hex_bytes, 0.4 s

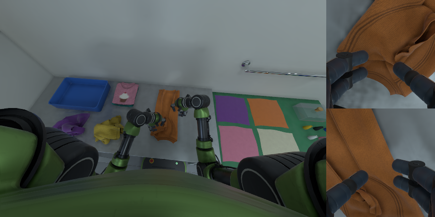R 100 699 344, -12 99 6, 87 13 -47, 30, tips 0 -24 145, 12 22 146, -12 23 146. L -33 709 242, 14 99 -1, 88 -12 45, 30, tips 0 24 145, 12 -23 147, -12 -23 147. Base. Head 5 62. Camera 784, 0 88 47, 100 0 0

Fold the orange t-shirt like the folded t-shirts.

4C69B681777A7E1981C398008008008008008008008008007D67038188598337A9C38800800800800800800800800800800800800800800
